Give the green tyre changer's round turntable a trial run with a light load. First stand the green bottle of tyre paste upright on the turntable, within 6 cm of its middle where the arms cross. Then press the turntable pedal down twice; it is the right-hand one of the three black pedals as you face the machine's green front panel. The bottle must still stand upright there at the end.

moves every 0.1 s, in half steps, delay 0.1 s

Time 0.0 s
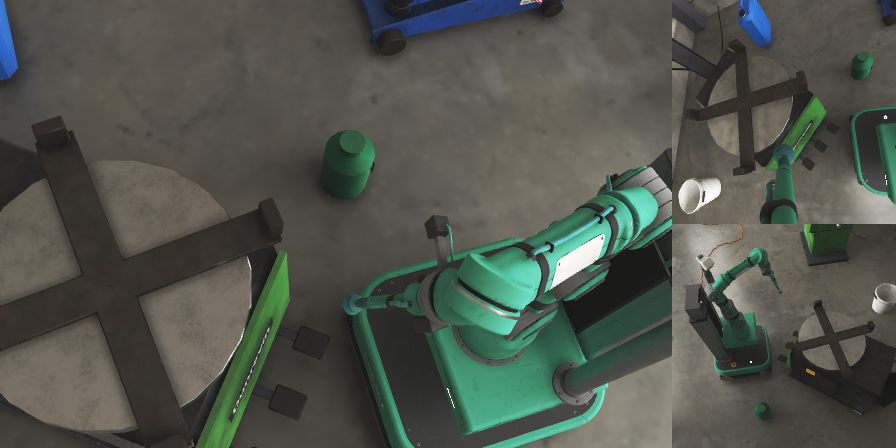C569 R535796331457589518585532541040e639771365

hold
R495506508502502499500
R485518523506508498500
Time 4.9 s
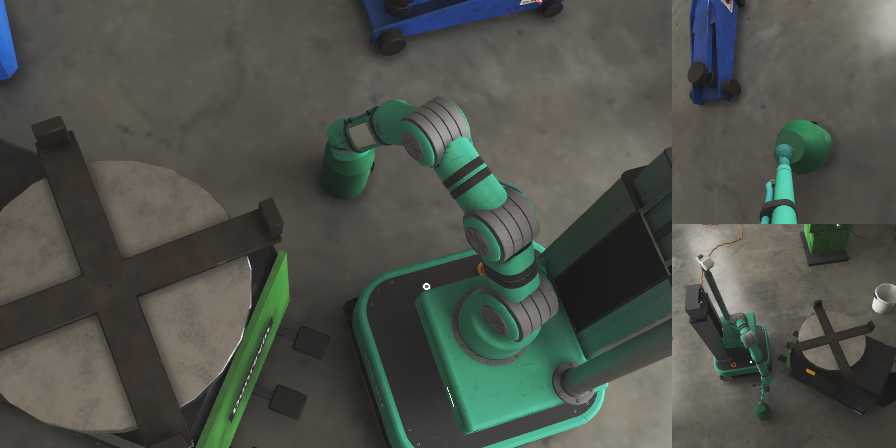C569 R559973490515588545542536417040e575821418

R498498501
hold
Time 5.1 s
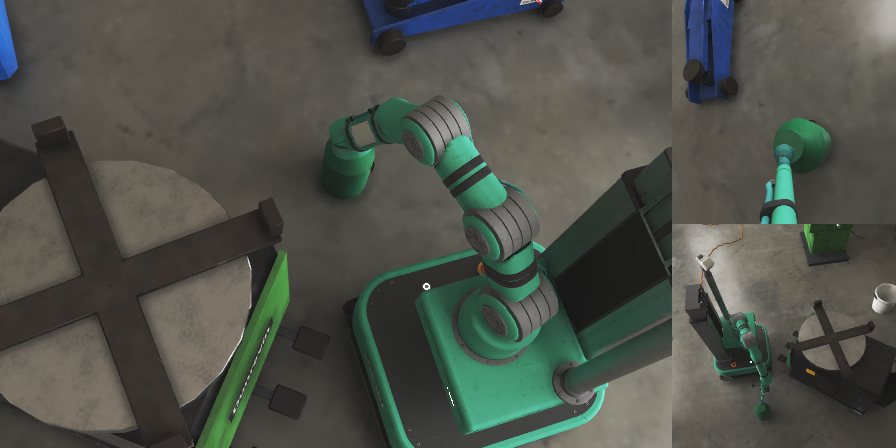C569 R559973490514588545542536417040e576822419

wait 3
R502496499
hold
hold
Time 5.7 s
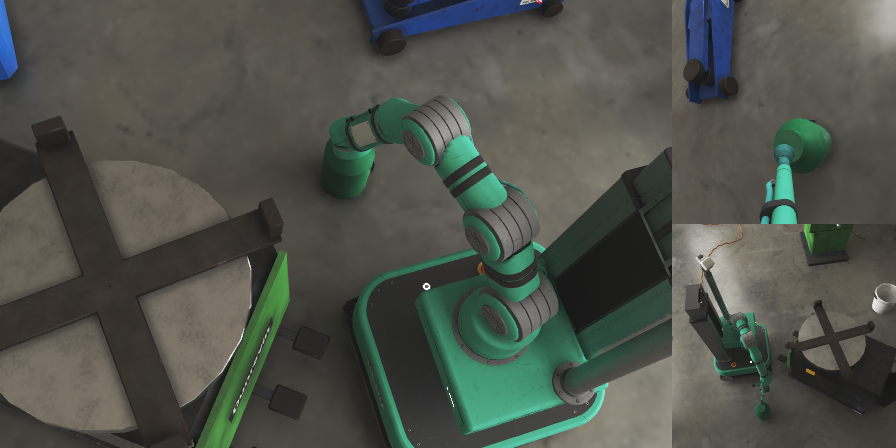C569 R559973490514588545542536417040e576821419

R500498500500500500460
R501502504494500500500
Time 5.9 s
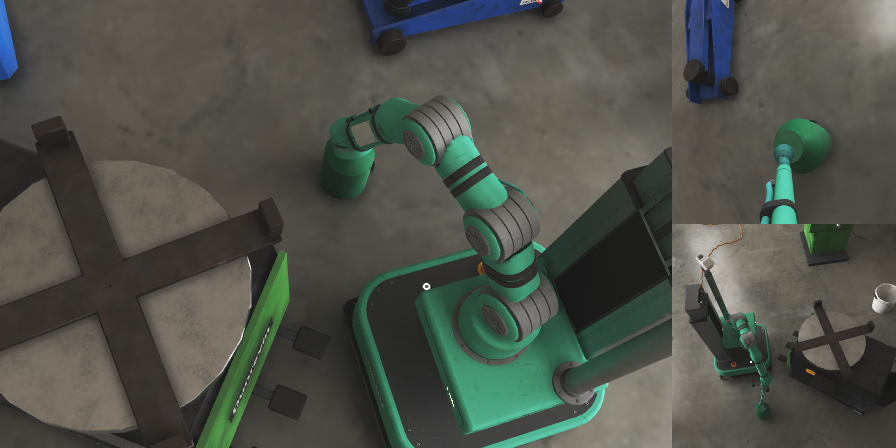C569 R559973490514588545542536417040e576821419

R501508508486500503500
R500516513483500506500
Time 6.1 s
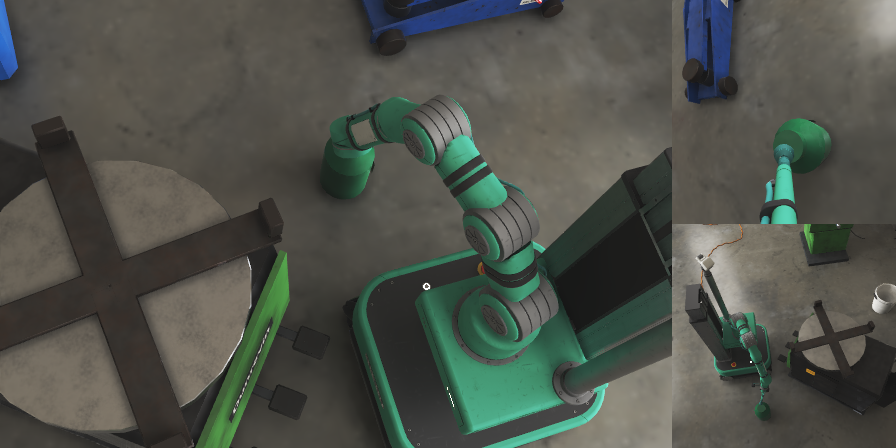C569 R559973491514589543542534416040e576821420

R500518513483500506500
R502520512483500506500
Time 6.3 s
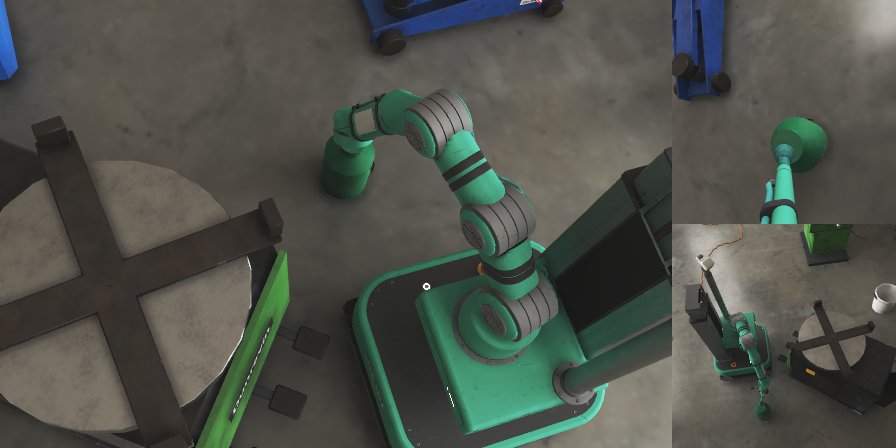C569 R559976493512593536541528413000e577823425

R502526512481500507500
R502532512481500507500
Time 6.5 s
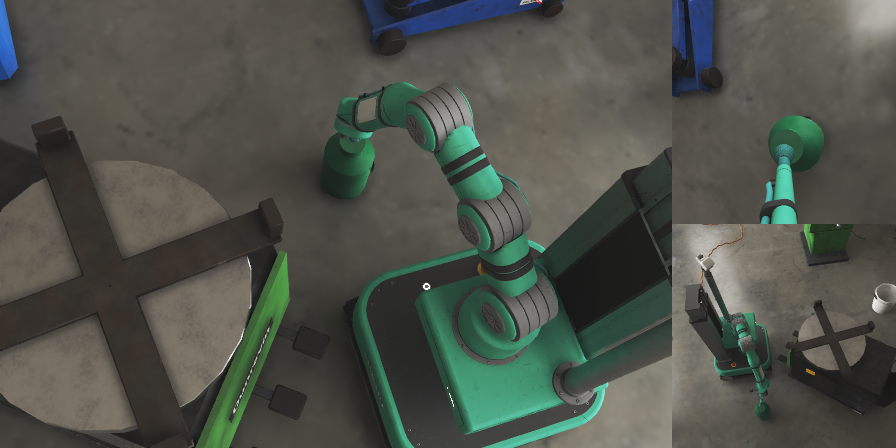C569 R559978494510594531540525412000e578823427

R500536511483498506500
R499540509487498505500
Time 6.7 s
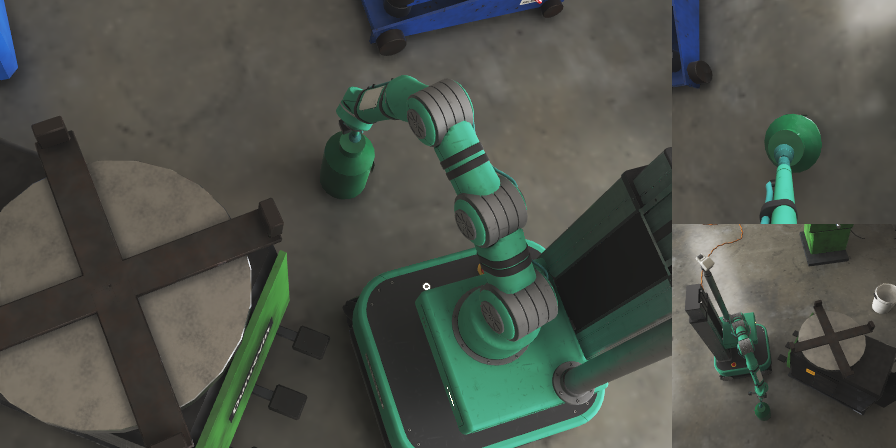C569 R559982495508597524540519410000e579827431

R500540504491500503500
R501532502
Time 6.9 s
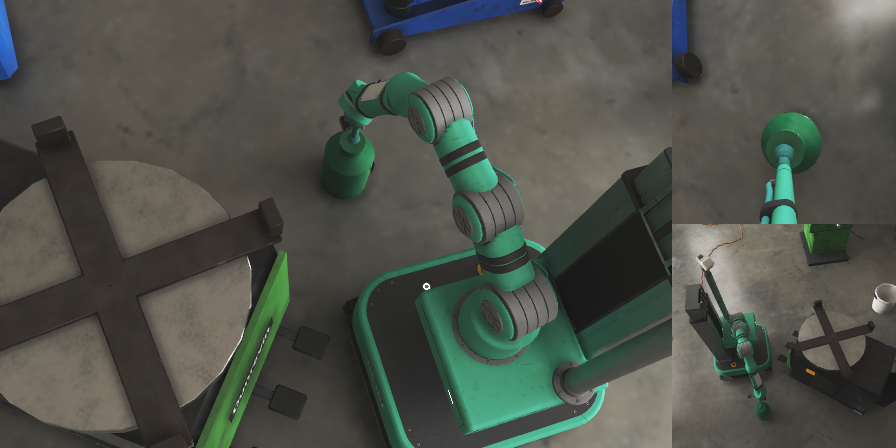C569 R559986496506598519540515410000e580831434

R499522503
R500514500
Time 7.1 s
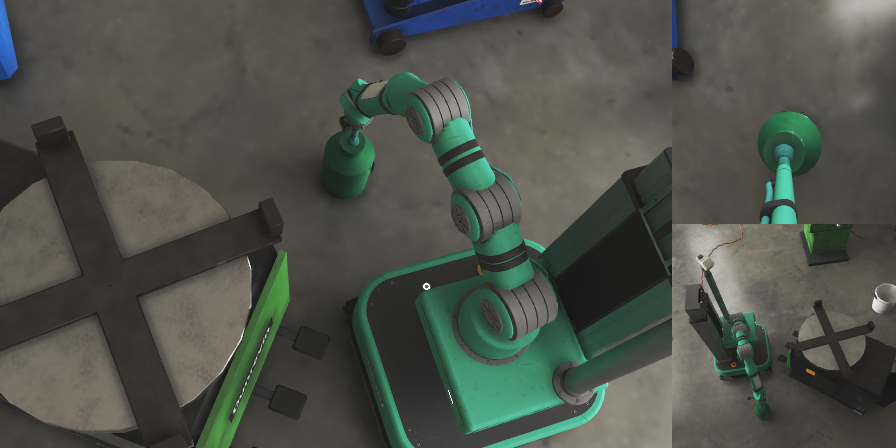C569 R559990496506598517540513409000e580835436

R499508498
R499506498
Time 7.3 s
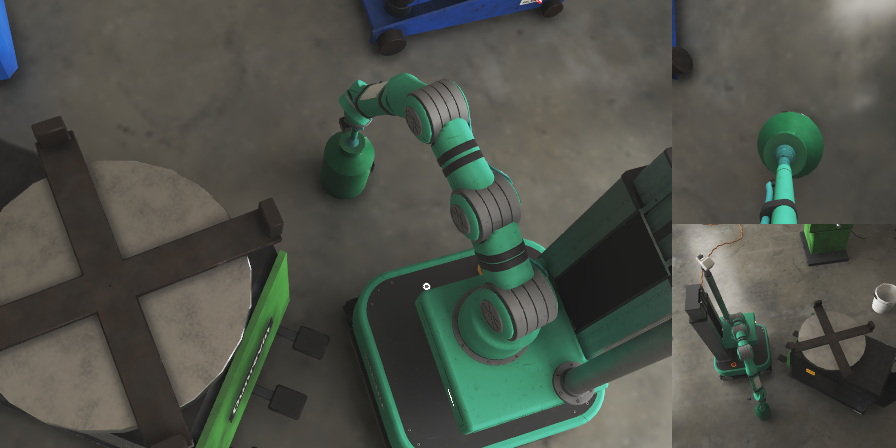C569 R559992497505598516540513409000e580836437

hold
R501506497
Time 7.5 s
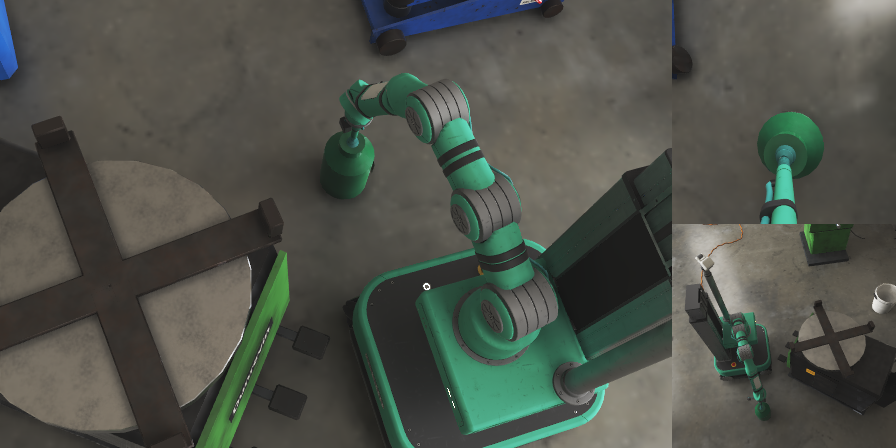C569 R559992497505599516540513409000e580837437

hold
R499504498
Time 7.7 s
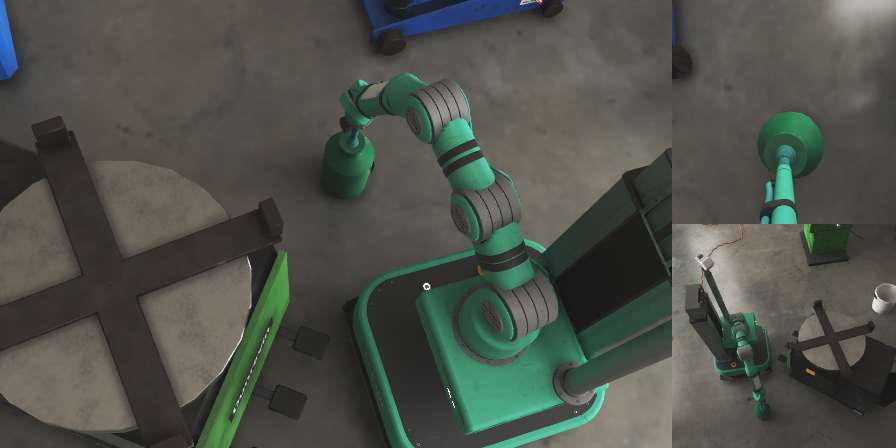C569 R559992497505599516540513409000e580837437

R499498496
R499486496e496480501
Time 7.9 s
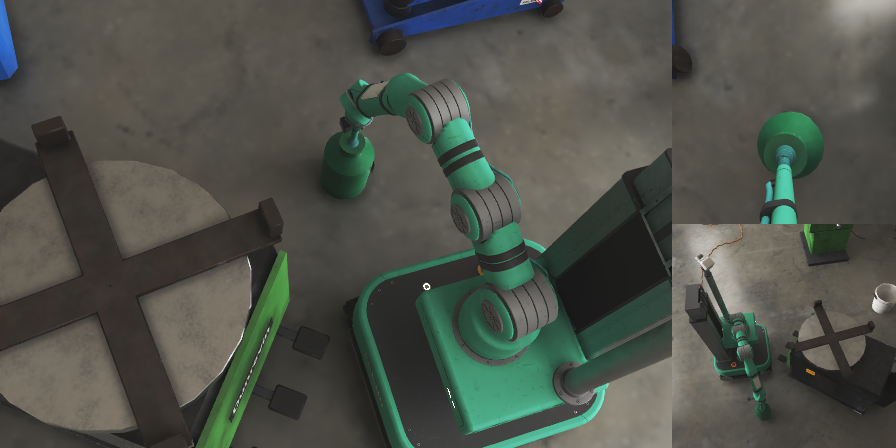C569 R559992497505599516540513409000e580836437

R499470498e497466503
R498452505e500456500
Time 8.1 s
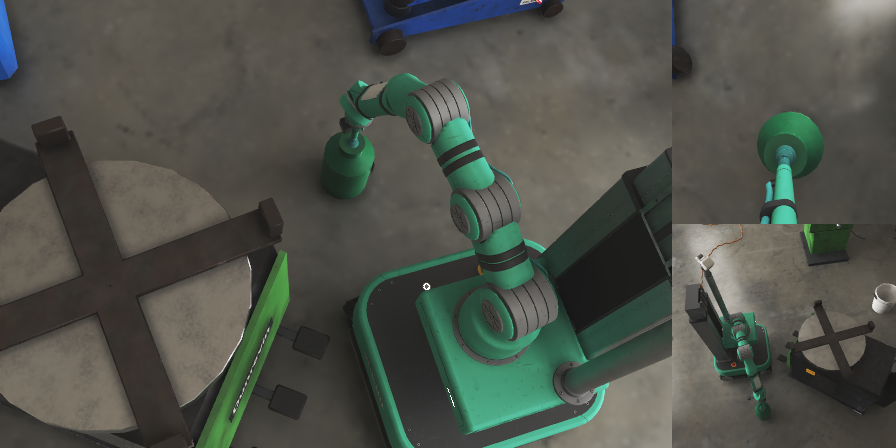C569 R560991496505599516540513409000e580833437

R498436505e502444495
R500434500e504438494
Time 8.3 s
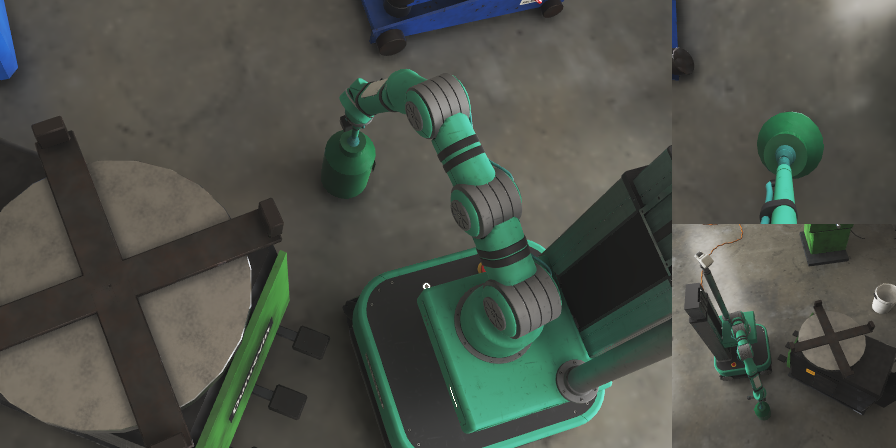C569 R559987496505599516540513409000e580831437

R498440501e503444497
R498448501e501450497
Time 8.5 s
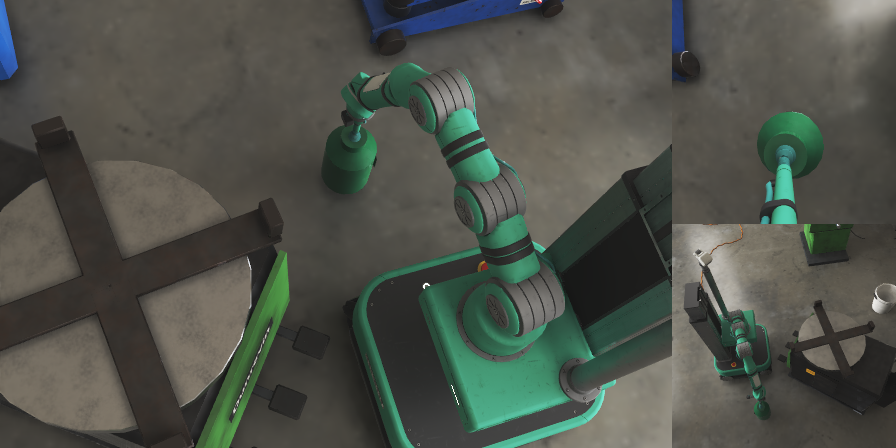C569 R559979496505598517540513409000e580822437

R500450500e502452499
R500450500e502452499
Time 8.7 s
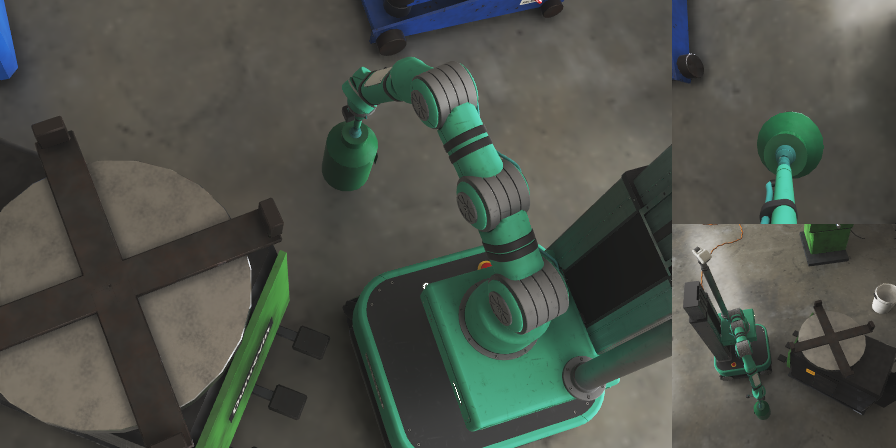C569 R559974496505598517540513409000e580817437

R500452500e502454499
R498454501e500456500
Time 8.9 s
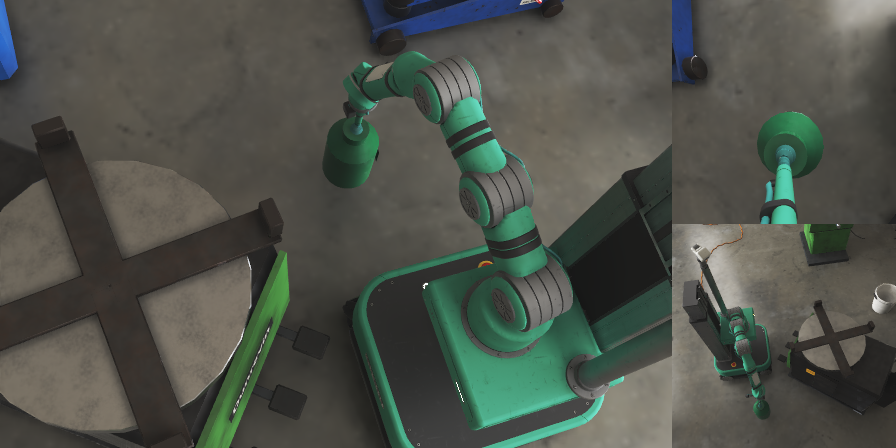C569 R559969496505598517540513409000e580812437

R498450501e501452497
R500452500e501454497
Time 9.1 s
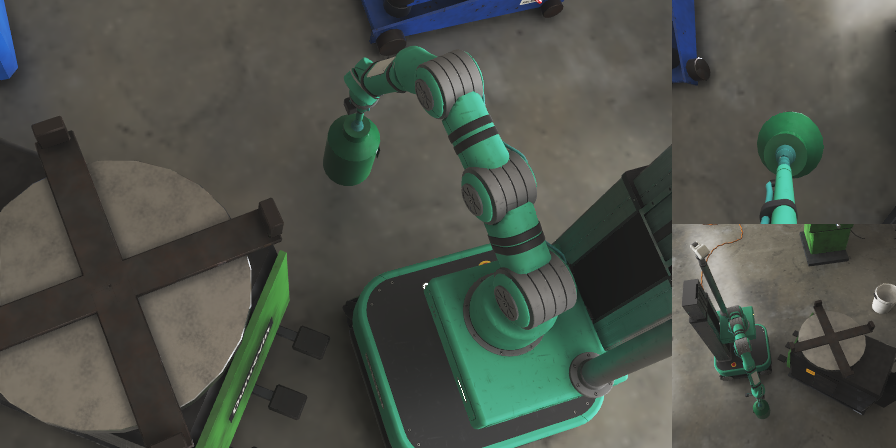C569 R559966496505598517540513409000e580810437

R500456500e502458499
R500458500e502458499
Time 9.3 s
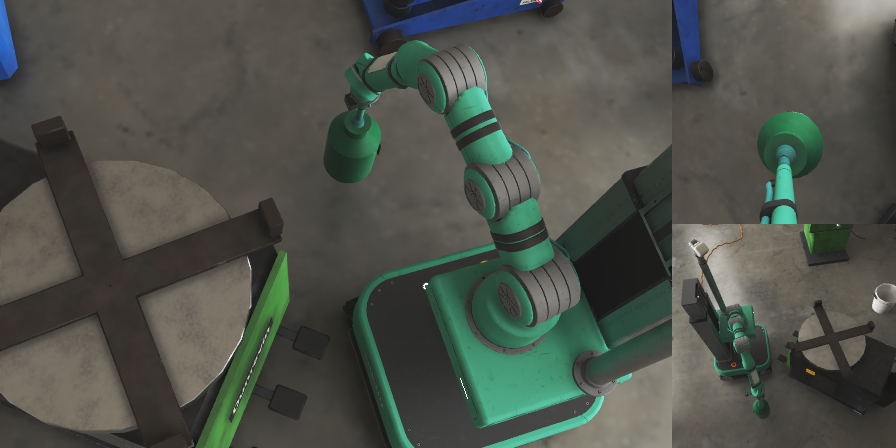C569 R559961496505598517540513409000e580806437

R498454501e502458499
R498454501e501458497
